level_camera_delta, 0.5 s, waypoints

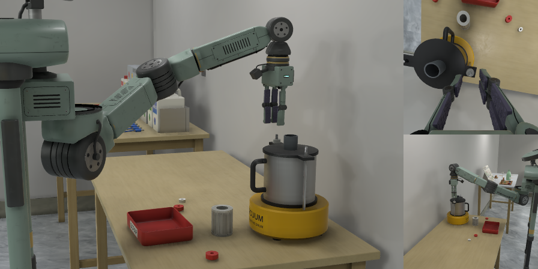R 210 257 1624, -1 100 0, -46 0 89, 36. Base. Camera 557, 0 19 98, 100 0 0

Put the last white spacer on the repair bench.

R505551500500500499500 B500500500
